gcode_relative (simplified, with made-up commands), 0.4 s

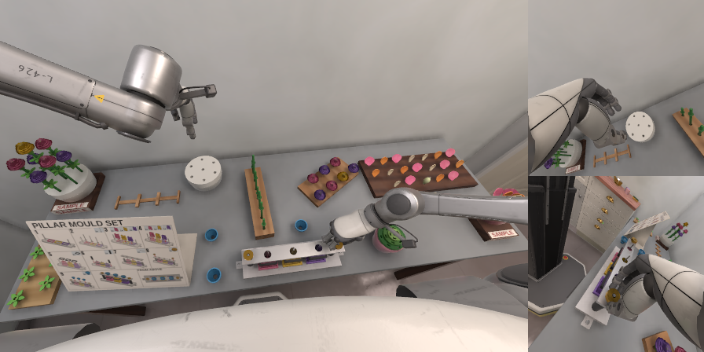R 308 -262 114, -1 -1 -100, -3 100 -1, 22, tips 15 31 134, 26 70 135, 6 69 135, -11 47 60. L 584 139 382, 0 0 -100, -98 -17 0, 40, tips 14 -23 134, 25 -79 136, 6 -79 135, -11 -43 71. Base. Head -6 55. Camera 127 -9 785, 56 -6 -82, -11 -99 0

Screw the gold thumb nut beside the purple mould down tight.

T1 G91 G1 X-0.8 Y0.7 Z0.0 A0.0 B0.1 C-26.8 S7.0
T2 G91 G1 X0.4 Y0.1 Z-0.2 A0.0 B0.0 C0.0 S40.0
M100 (base) 0.0 -0.1 0.0
